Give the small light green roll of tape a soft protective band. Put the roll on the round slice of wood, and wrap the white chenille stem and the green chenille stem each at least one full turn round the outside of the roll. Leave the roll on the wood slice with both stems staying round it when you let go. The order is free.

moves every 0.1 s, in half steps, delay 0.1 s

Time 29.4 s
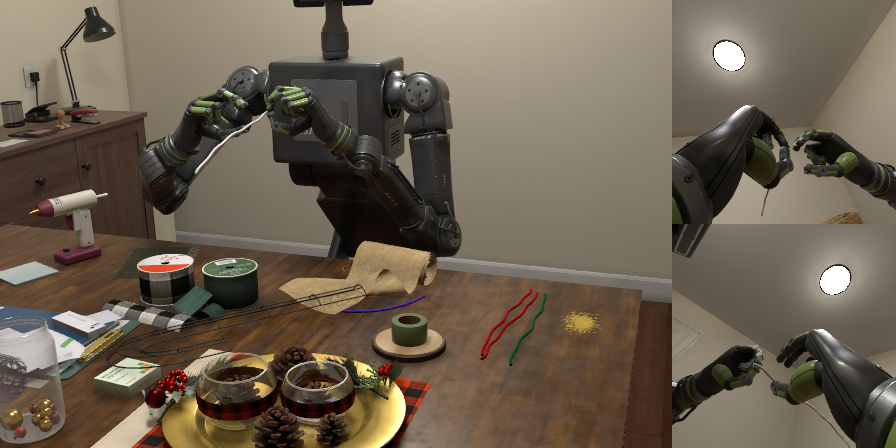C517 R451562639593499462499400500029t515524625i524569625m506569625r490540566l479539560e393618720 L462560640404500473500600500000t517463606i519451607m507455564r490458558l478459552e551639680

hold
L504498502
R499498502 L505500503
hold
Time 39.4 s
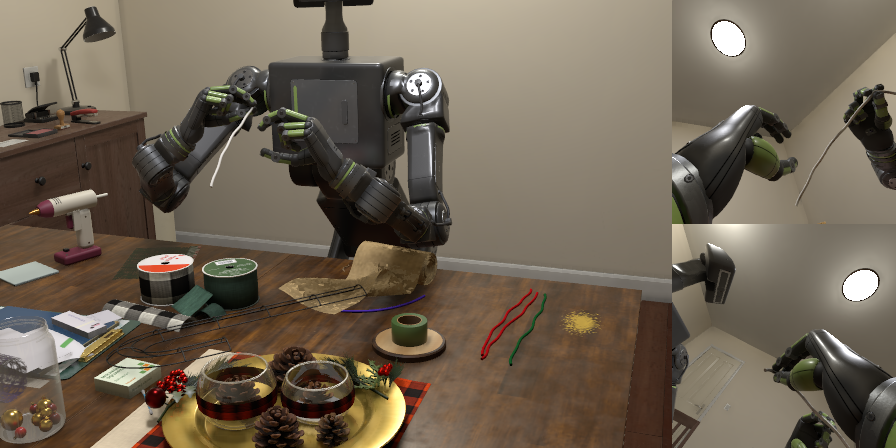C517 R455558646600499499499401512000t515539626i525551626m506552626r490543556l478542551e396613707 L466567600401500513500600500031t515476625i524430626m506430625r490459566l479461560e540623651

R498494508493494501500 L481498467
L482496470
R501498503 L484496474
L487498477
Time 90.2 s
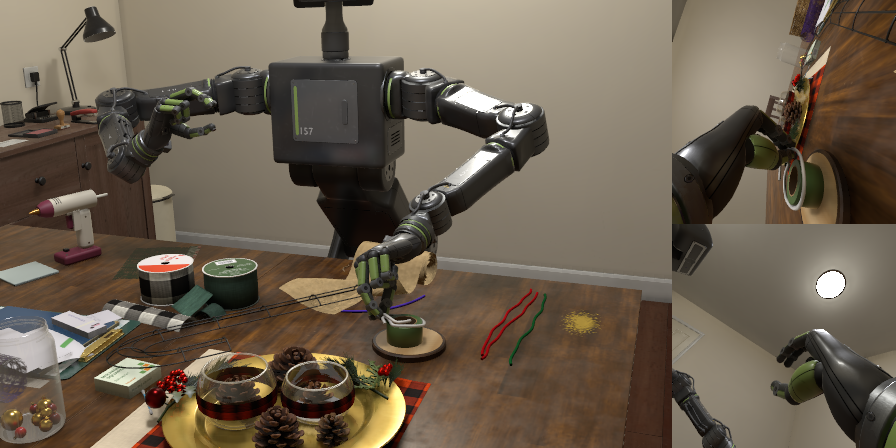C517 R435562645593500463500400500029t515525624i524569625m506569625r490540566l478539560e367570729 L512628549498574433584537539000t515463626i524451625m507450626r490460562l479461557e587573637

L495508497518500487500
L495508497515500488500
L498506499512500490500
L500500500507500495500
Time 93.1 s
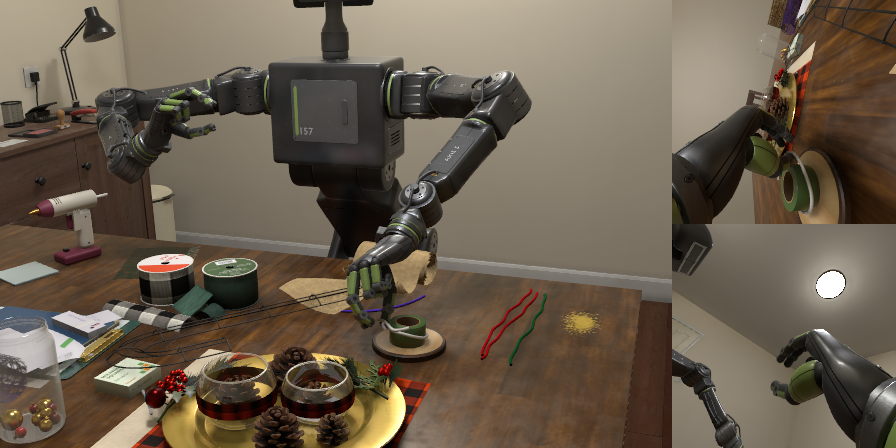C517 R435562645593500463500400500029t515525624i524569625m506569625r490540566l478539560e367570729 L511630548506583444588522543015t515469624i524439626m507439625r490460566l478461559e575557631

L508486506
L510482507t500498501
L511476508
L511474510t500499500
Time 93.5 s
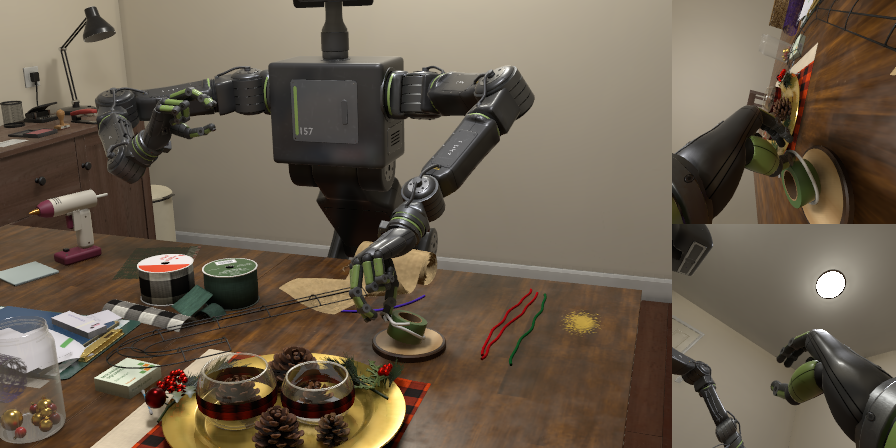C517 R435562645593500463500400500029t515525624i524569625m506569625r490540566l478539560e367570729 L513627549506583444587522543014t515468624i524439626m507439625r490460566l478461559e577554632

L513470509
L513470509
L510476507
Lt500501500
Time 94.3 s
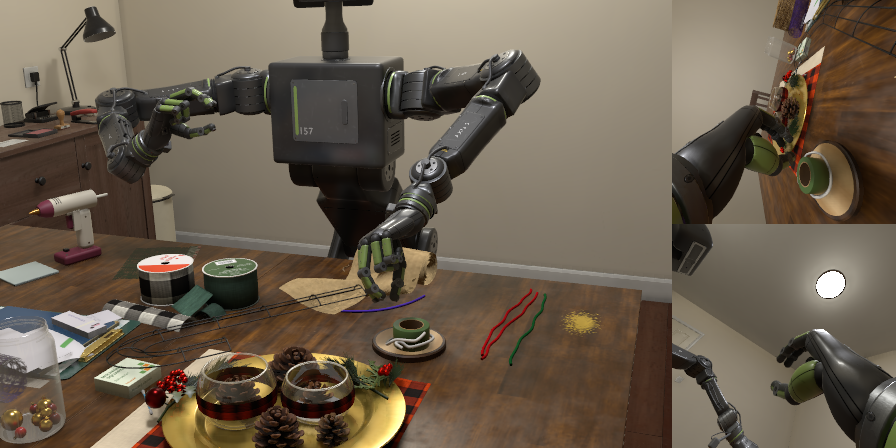C517 R435562645593500463500400500029t515525624i524569625m506569625r490540566l478539560e367570729 L516620551506583444587522543014t515468625i524439626m507439625r490460566l478461559e579548635

Lt500510502i499486502m499507494
Lt500526502i499471502m498518476
Lt500537500i493463499m499516461
Lt500534497i493470496m500508461
Lt500522496i494483496m501502476
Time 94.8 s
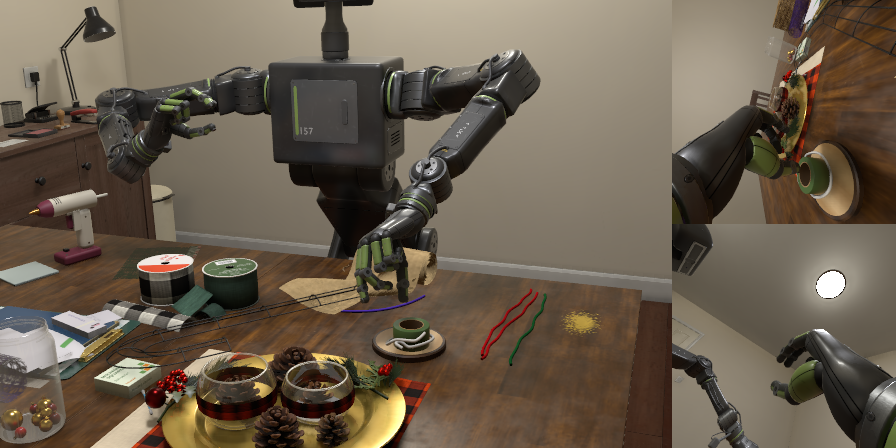C517 R435562645593500463500400500029t515525624i524569625m506569625r490540566l478539560e367570729 L516620551506583444587522543042t515491627i522411628m505456601r490460566l478461559e579548635

Li497493497m501501490
Li498498499m501500495
Lm500499496
L509488509t500489501i499510501
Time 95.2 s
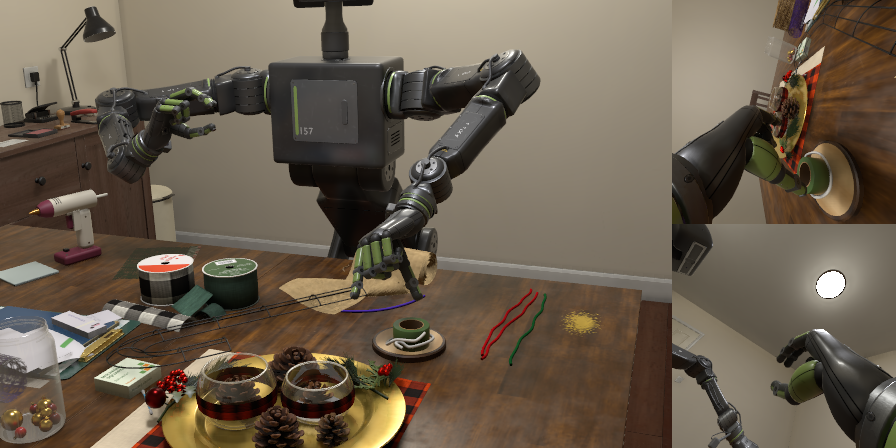C517 R435562645593500463500400500029t515525624i524569625m506569625r490540566l478539560e367570729 L516620551506583444587522543070t515512623i516397625m506458577r490460566l478461559e579548635

L525470522i500512501
R501498503 L540458532t500487500i500512499
L546462533501504498500t500490496i500510491e549478537
L548466534502508496500t500489490i500512483e555496538
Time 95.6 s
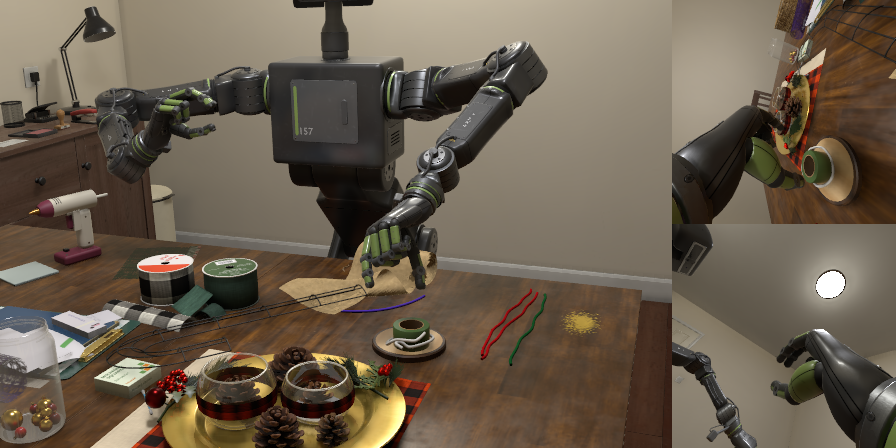C517 R435562645593500463500400500029t515525624i524569625m506569625r490540566l478539560e367570729 L521615554506583444587523543053t515501624i515409625m506456574r490460566l478461559e585543639

L545474530502510496500t501487483i501511484e553506537
L539486525502512496500t501490486i501510490e542508531
L536496521502512496500t501489491i502510497e533512524
L533498519502514496500t501490497i502512500
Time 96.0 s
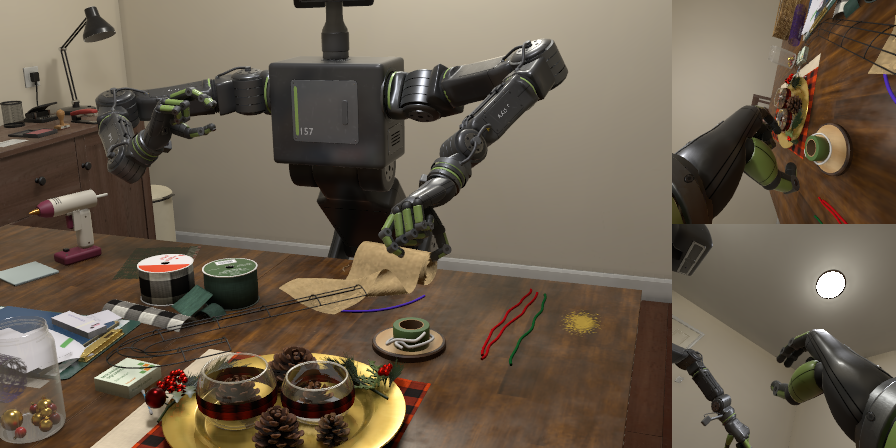C517 R435562645593500463500400500029t515525624i524569625m506569625r490540566l478539560e367571729 L530610561504583445591520537030t516485609i516424608m506456574r490460566l478461559e596544647

L532496521502514496500t501488499i501512500
L535496520503514495500t501491500i500505500
L549500528504522493500i500504500
L574504539505532491500t500495500
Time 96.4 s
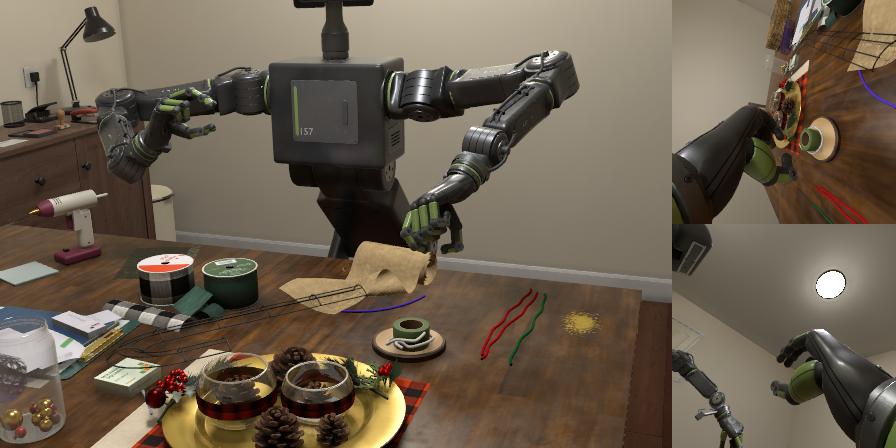C517 R435562645593500463500400500029t515525624i524569625m506569625r490540566l478539560e367570729 L537610565501584446594517528011t517473606i518437608m506457574r490460566l478461559e604551652

L592504548506538489500t499505499i500503499r500500499
L594502549506542489500t500501500i500501500r500501500
L594504549506544489500t500502500i500501500r500501500
L595506547506542489500t501497499i501503499m500500499r500500499l501500499
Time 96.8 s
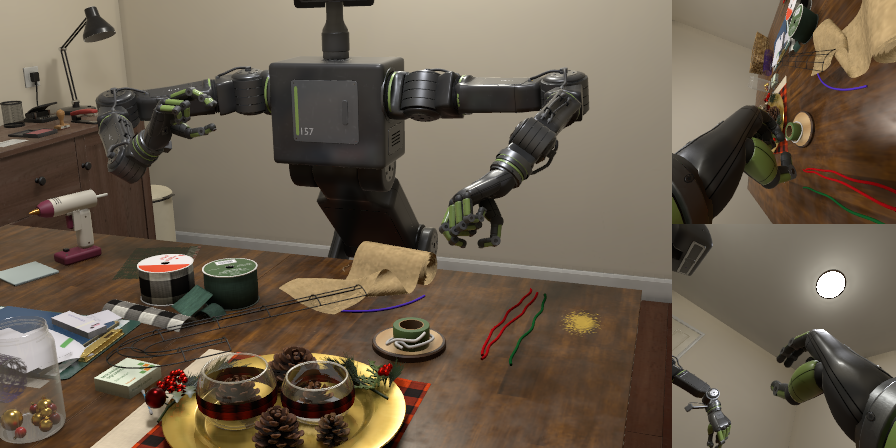C517 R435562645593500463500400500029t515525624i524569625m506569625r490540566l478539560e367570729 L556612574493586450600509503010t517472606i518438608m506457574r490460566l478461559e613561663

L596514550506540488500t500496500i500501500m500500501r500499500l501500500
L593522551506538488500t500499500i500502499m501500500
L582538547506532489500t500498501i500499501m500500501r500500501
L567558544505522491500i500499500
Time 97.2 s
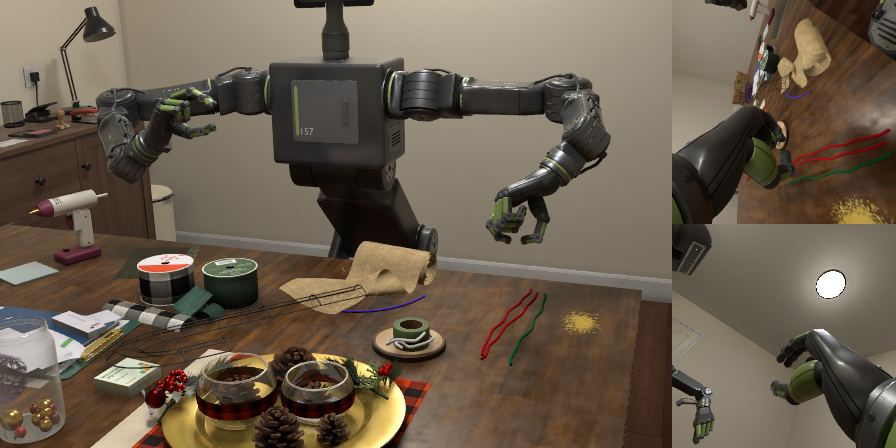C517 R435562645593500463500400500029t515525624i524569625m506569625r490540566l478539560e367571729 L576615585485589457596503473006t518469606i518440608m506457574r490460566l479461559e617564668

L549570539503512495500
L534572534
L524566528
L516552522
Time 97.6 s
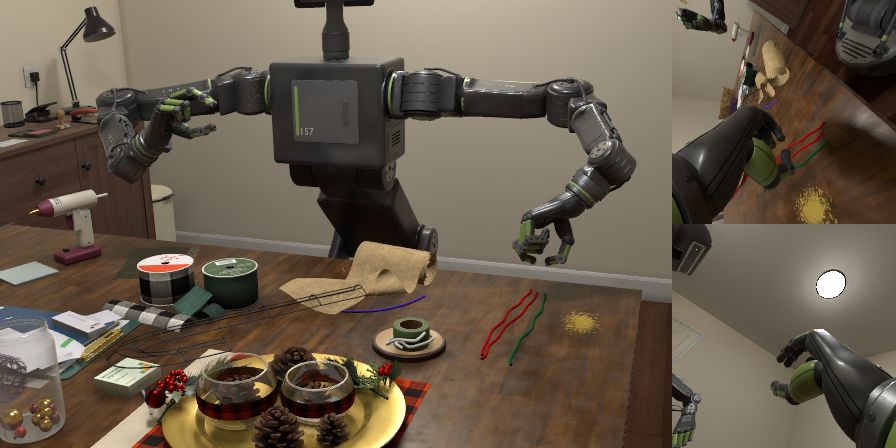C517 R435562645593500463500400500029t515525624i524569625m506569625r490540566l478539560e367571729 L588629594484590461593500462005t518468607i518439608m506457574r490460566l479461559e618566671

L510534516
L504514509
hold
hold
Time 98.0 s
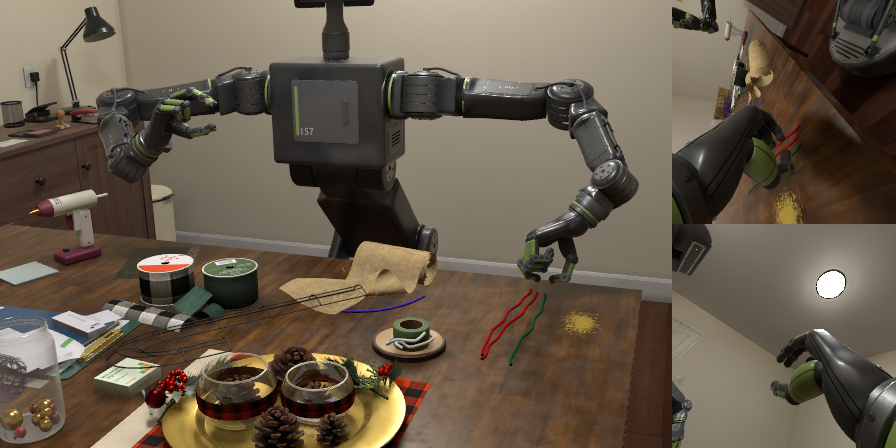C517 R435562645593500463500400500029t515525624i524569625m506569625r490540566l478539560e367571729 L590638597484591461593500462005t518468607i518439608m506457574r490460566l479461559e619567672

hold
hold
L497496501
L496496500
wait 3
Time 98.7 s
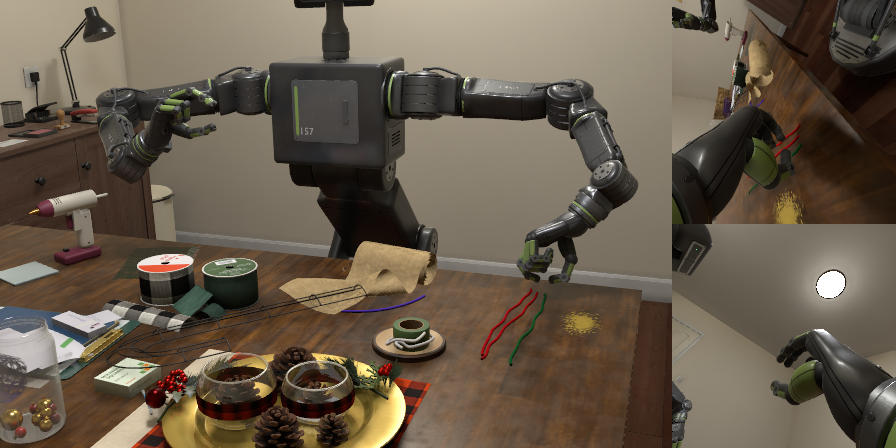C517 R435562645593500463500400500029t515525624i524569625m506569625r490540566l478539560e367571729 L590638597484591461593500462005t518468607i518439608m506457574r490460566l479461559e618567672

L504502497
L506510492
L507516490
L506516492
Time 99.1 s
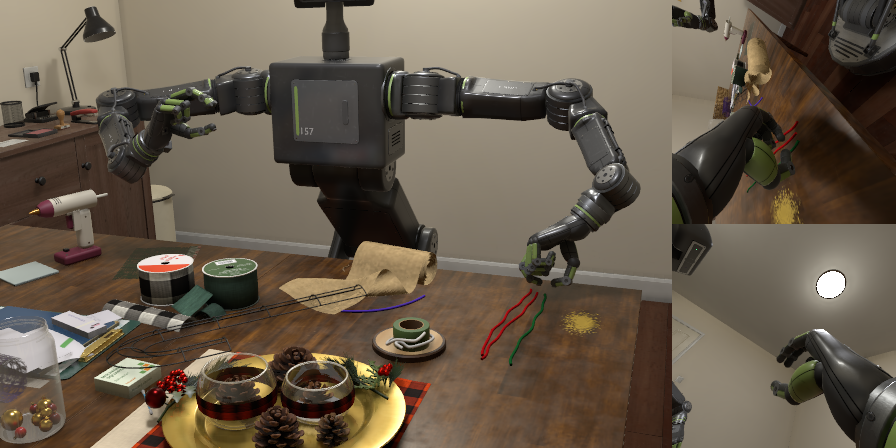C517 R435562645593500463500400500029t515525624i524569625m506569625r490540566l478539560e367571729 L591640596484591461593500462005t518468607i518439608m506457574r490460566l479461559e618566670

L505514496
L500512500
L499510502
L499506502
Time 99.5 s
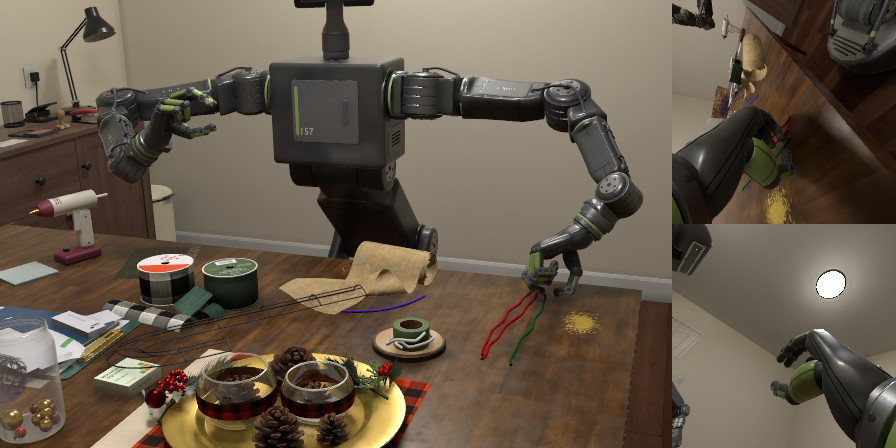C517 R435562645593500463500400500029t515525624i524569625m506569625r490540566l478539560e367571729 L592643595484591461593500462005t518468607i518439608m506457574r490460566l479461559e616566667

hold
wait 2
L499500502
L499504502
hold
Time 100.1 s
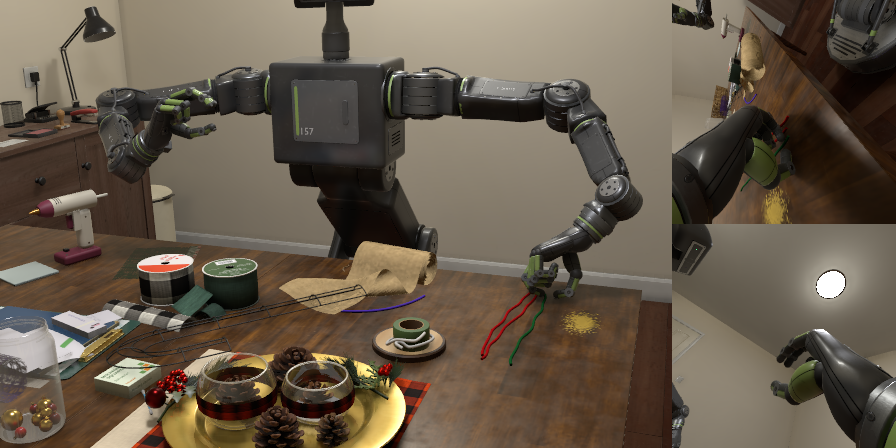C517 R435562645593500463500400500029t515525624i524569625m506569625r490540566l478539560e367571729 L592644595484591461593500462005t518468607i518439608m506457574r490460566l479461559e616566666

Li499500501
L499502502
hold
Lt500495500i500505501
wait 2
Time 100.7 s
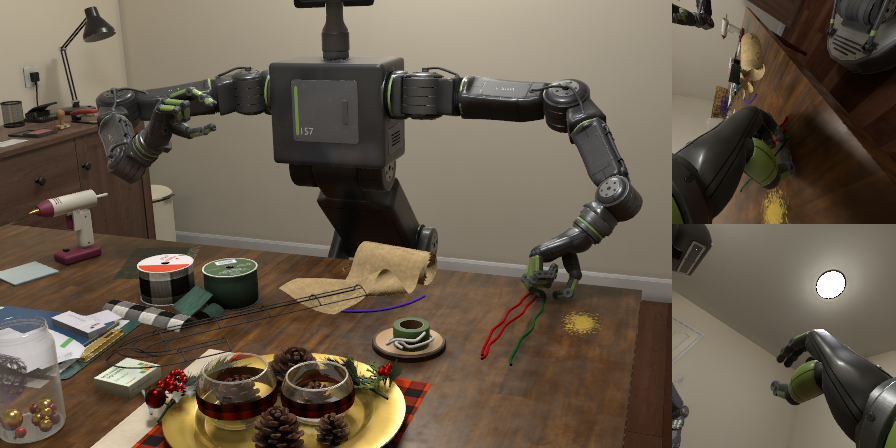C517 R435562646593500463500400500029t515525624i524569625m506569625r490540566l478539560e367571729 L592644595484591461593500462002t517466607i518440608m506457574r490460566l479461559e615566666

Li501505500
Lt500499500i501505500
Lt500499500i501505500
Lt500498500i500505500
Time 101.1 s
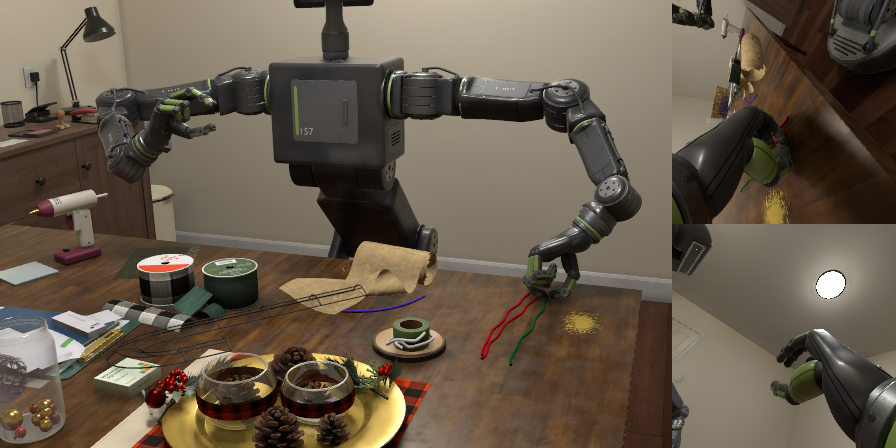C517 R435562646593500463500400500029t515525624i524569625m506569625r490540566l478539560e367571729 L591644595484591461593500462000t517462607i519445608m506457574r490460566l479461559e615566666

Lt500496500i500505499
Lt500496500i500505499
Lt500495500i501505499
Lt500499499i500502499
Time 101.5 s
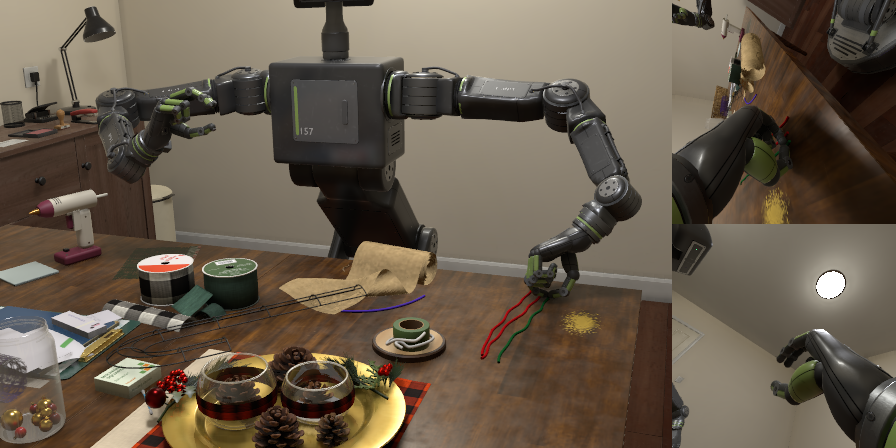C517 R435562646593500463500400500029t515525624i524569625m506569625r490540566l478539560e367571729 L591644595484591461593500462000t517460607i519447608m506457574r490460566l479461559e615566666

L502504501t501496497i501505497m500500498r500500498l500500499
Lt501495497m500500497r500500497l500500497
Lm500500497
Lm500500497r500500497
Lm500500497r500500497l501499498
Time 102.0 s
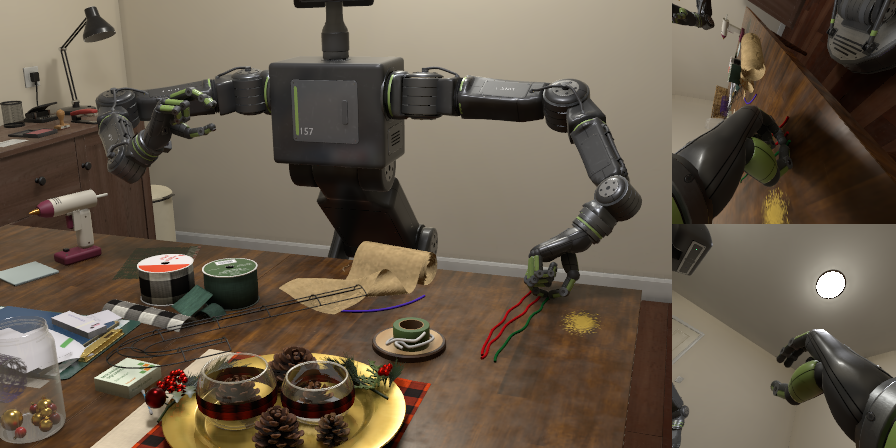C517 R435562645593500463500400500029t515525624i524569625m506569625r490540566l478539560e367571729 L591644595484591461593500462000t517460607i519447608m506457571r490460563l479461557e616566666

L504502500m500500497l501499498
L507502499m500500497r500500497l500499498
L510500498m500500497l500500498
L513500498r500499498l500500498
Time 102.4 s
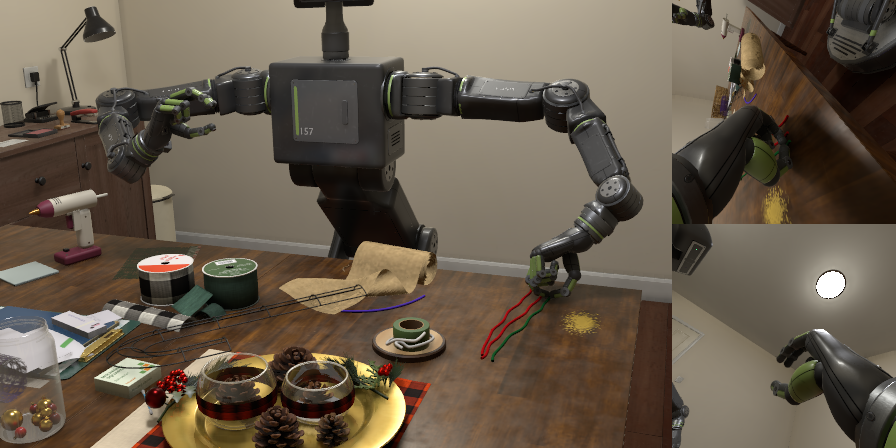C517 R435562645593500463500400500029t515525624i524569625m506569625r490540566l478539560e367571729 L592644594484591461593500462000t517460607i519447608m506457567r490460560l479460554e615566666

L513502496m500499498l500499498
L511502497r500499499
Lr500499499
hold
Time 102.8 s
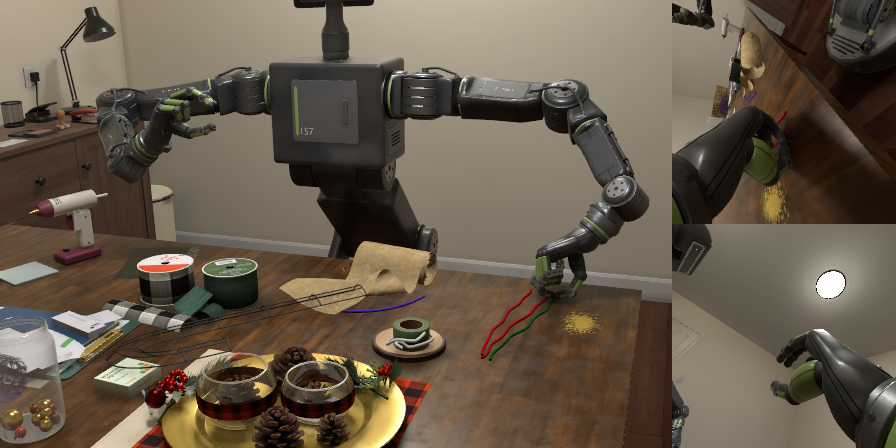C517 R435562645593500463500400500029t515525624i524569625m506569625r490540566l478539560e367571729 L595644593484591461593500462000t517460607i519447608m506456565r490459558l478459552e615566665

L502502501m500500499r499499499
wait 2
L502500501t501498498i501503498m500500502r500500501l501501501
L502498501t501503499i500497499m500500504r500500502l501502503
Lt500507500i499492500m500502506r500501506l501502506
Lt500507500i499491500m500501507r500501504
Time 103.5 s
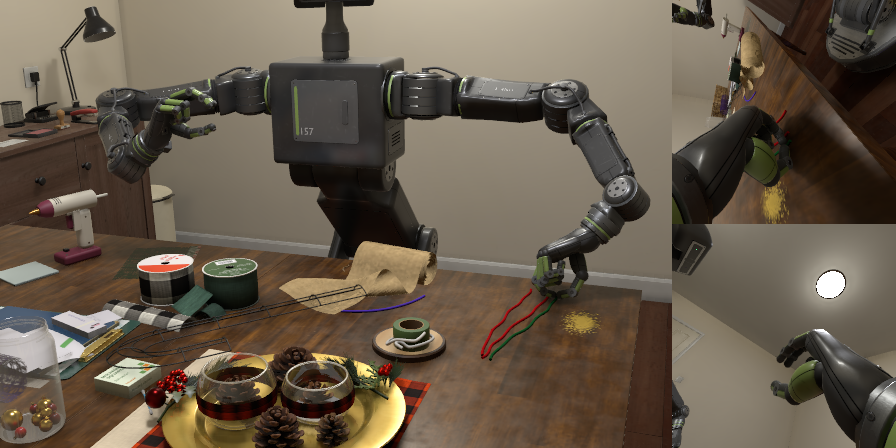C517 R435562645593500463500400500029t515525624i524569625m506569625r490540566l478539560e367571729 L595644593484591461593500462000t518461606i519446607m506456567r490458559l479460554e615566665

Li499492500
L498500504i499495500m500499504r500500502l500500502
L498502504r500500502
L497504501i499498501r500500502
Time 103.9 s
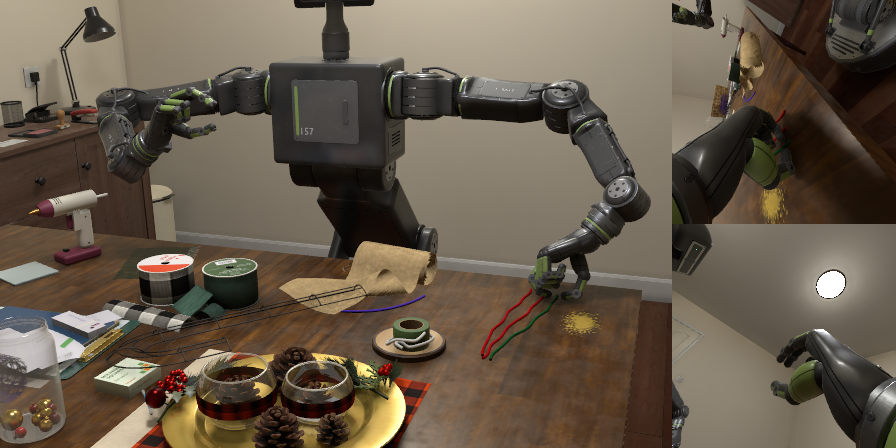C517 R435562645593500463500400500029t515525624i524569625m506569625r490540566l478539560e368571729 L595644593484591461593500462006t517467606i518437607m506457573r490459564l479461559e615566665

L497504501r500500502
Li499498501
L499504502t501497499i500501500m500500499r500501500e499506502
Lt501496499i501503500m500500497r500500497l500500497e499506502
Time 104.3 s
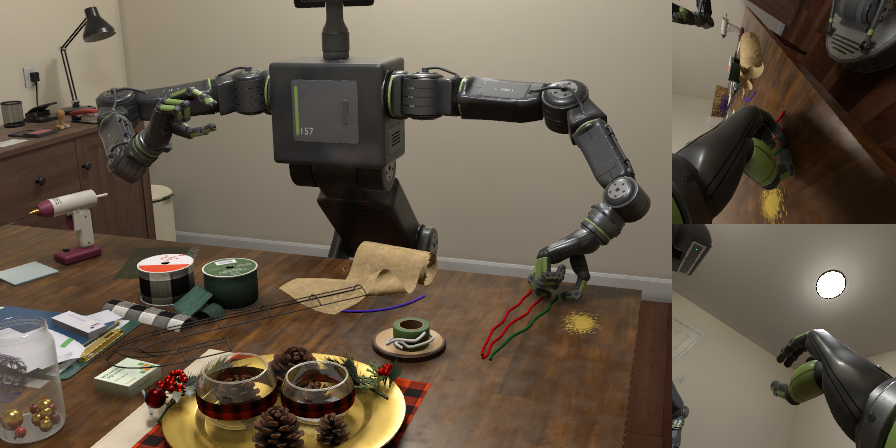C517 R435562645593500463500400500029t515525624i524569625m506569625r490540566l478539560e368570729 L595645593484591461593500462006t517468606i518437607m506456574r490459566l479461559e614566664

Ll501500497
Li500502500m500500497r500500497
Lt500499500m500500497r500500497l501499498
L502498501500500500500t500499500i500501500m500500497l500500498
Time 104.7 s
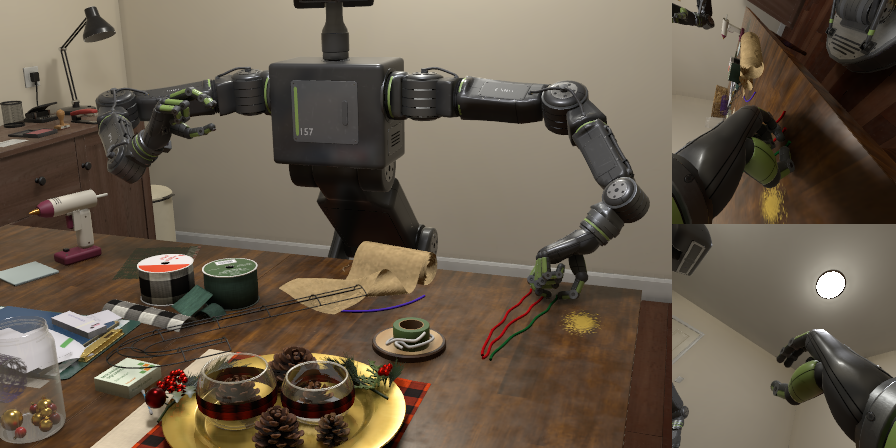C517 R435562646593500463500400500029t515525624i524569625m506569625r490540566l478539560e367571729 L595645593484591461593501462001t518464605i518439606m506456571r490460562l479461556e615567664

L499492502501500503500t500504502i500499502m500501503r500500502l500500502
L500490500r500501503
L502488501501500503500i499499502r500501503
L504490500501500503500m500499503r500500502l500500502
